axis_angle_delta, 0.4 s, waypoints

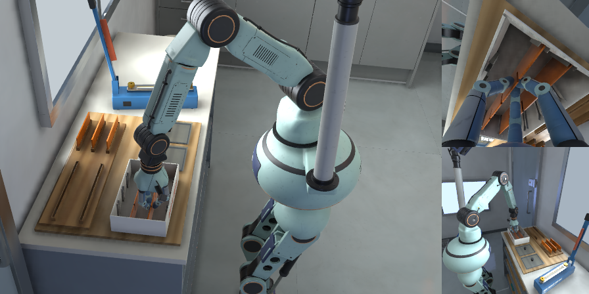R 402 209 60, 3 -3 -100, 100 -1 3, 0, tips 0 -11 146, 4 3 146, -6 3 145. Base. Camera 200 1283 1184, 1 -77 -64, -100 -7 7

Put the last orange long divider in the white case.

position: 0.0 0.0 0.0; rotation: -1.00 0.03 -0.06 0.8; gripper: 0.4; thumb: 0.0 -0.4 0.0; index: 0.3 0.1 0.0; middle: -0.2 0.1 0.0
base: -0.1 0.0 0.0
